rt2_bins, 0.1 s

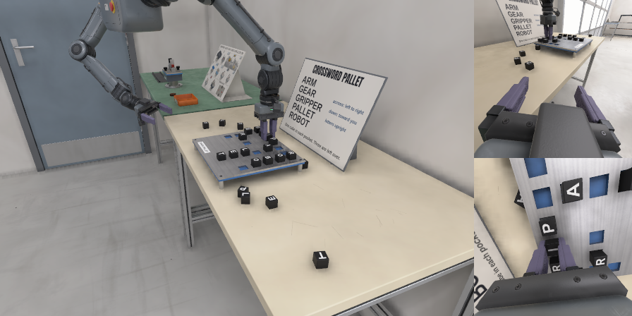R 215 -659 897, 0 0 -100, -97 25 0, 24. L 1 -183 894, 34 -92 -18, -93 -31 -18, 94. Base. Camera -478 -1437 1324, 52 73 -45, 81 -58 -2

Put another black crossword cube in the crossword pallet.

0 128 128 128 128 128 128 150 128 128 128 128 128 128 0 128 128 128
